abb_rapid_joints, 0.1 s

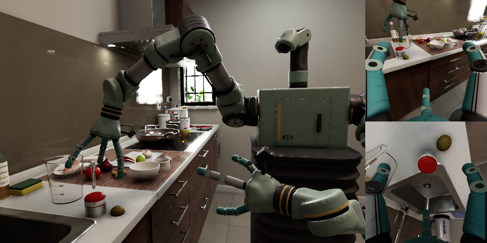R joints 130 10 110 106 57 55 28, 361 -614 1011, 19 -23 -95, 87 48 6, 142, tips 0 -81 147, 71 41 146, -71 41 147. L joints 47 -4 -48 79 -89 81 -148, 375 -242 999, -50 -87 0, -75 43 50, 142, tips 0 82 146, 71 -41 146, -71 -41 147. Torso joints 327. Camera 949 -178 1216, -96 -27 -11, -27 96 -2
T_ROB_R: MoveAbsJ [130.0,10.4,110.4,105.6,56.6,54.9,28.3], vmax, fine, tool0;
T_ROB_R: g_MoveTo 142.1;
T_ROB_R: Set_thumb [0.0,-81.4,147.1];
T_ROB_R: Set_index [70.6,40.9,146.4];
T_ROB_R: Set_middle [-70.9,40.9,146.6];
T_ROB_L: MoveAbsJ [46.8,-4.0,-48.1,79.4,-89.2,80.9,-148.4], vmax, fine, tool0;
T_ROB_L: g_MoveTo 142.1;
T_ROB_L: Set_thumb [0.0,81.9,146.1];
T_ROB_L: Set_index [70.8,-40.8,146.4];
T_ROB_L: Set_middle [-71.1,-41.0,146.6];
Set_torso [327.0];

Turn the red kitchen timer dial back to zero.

T_ROB_R: MoveAbsJ [138.5,4.9,111.8,122.5,82.4,42.5,6.6], vmax, fine, tool0;
T_ROB_R: Set_thumb [0.0,-81.5,146.9];
T_ROB_R: Set_index [71.2,41.1,146.3];
T_ROB_R: Set_middle [-71.3,41.1,146.6];
T_ROB_L: MoveAbsJ [46.8,-4.1,-48.2,79.3,-89.3,80.9,-148.3], vmax, fine, tool0;
T_ROB_L: Set_thumb [0.0,82.8,146.3];
T_ROB_L: Set_index [70.8,-40.7,146.5];
T_ROB_L: Set_middle [-70.6,-41.0,146.1];
